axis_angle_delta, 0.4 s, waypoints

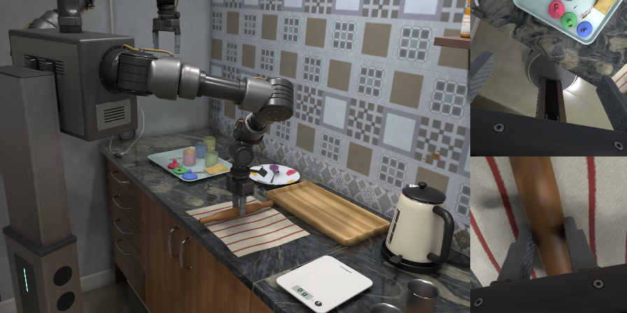R 419 -350 33, 0 0 -100, -36 -93 0, 32. L 606 182 520, 0 0 -100, 0 -100 0, 110. Camera -699 -1142 724, 76 55 -34, 60 -80 4

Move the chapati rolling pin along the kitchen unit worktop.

right position: -0.2 -0.4 -0.7; gripper: 2.0
left position: 0.0 0.1 0.0; rotation: -0.19 0.01 0.98 0.1
